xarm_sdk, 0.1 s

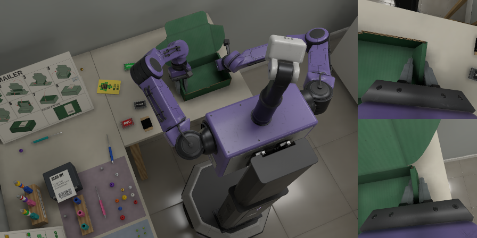R 509 -104 830, 55 1 -84, 1 -100 0, 13. L 440 117 834, -42 7 -90, 3 100 6, 25. Base. Camera -304 433 2321, 37 -15 -91, -37 -93 0
right.set_servo_cartesian([508.9, -104.1, 830.5, -179.8, -33.3, 0.5])
right.set_gripper_position(121)
left.set_servo_cartesian([439.9, 117.4, 833.9, 176.3, -25.2, 179.7])
left.set_gripper_position(227)
base.move(0.0, 0.0, 0.0)

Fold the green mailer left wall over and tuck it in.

right.set_servo_cartesian([511.7, -105.9, 828.7, -179.8, -34.7, 0.3])
right.set_gripper_position(35)
left.set_servo_cartesian([439.5, 120.2, 831.7, 174.7, -24.9, 179.9])
left.set_gripper_position(136)
base.move(0.1, 0.0, 0.0)
